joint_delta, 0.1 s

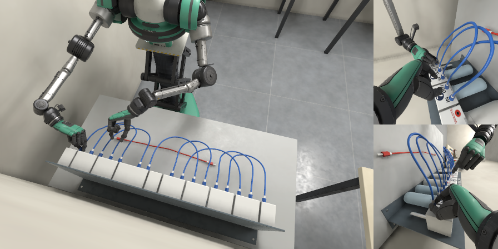R joints 77 13 -37 25 91 -69 -131, 726 -134 206, 68 23 -70, -31 95 0, 0, tips 26 45 121, 15 64 127, 6 45 62, -10 43 56, -22 42 51. L joints 51 22 -40 90 50 -49 -72, 649 26 245, 84 -2 -54, 2 100 -1, 15, tips 15 -26 124, 15 -68 126, 6 -43 74, -10 -40 66, -21 -39 60. Torso joints 303. Base. Camera 892 419 1022, -43 -14 -89, -26 97 -2

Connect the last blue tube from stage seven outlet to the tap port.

R520481502446500511475500t496517492i506470487m500500500r500500500l500500500 L504496499488504502494499t500501500i500500499m500500499l501500500
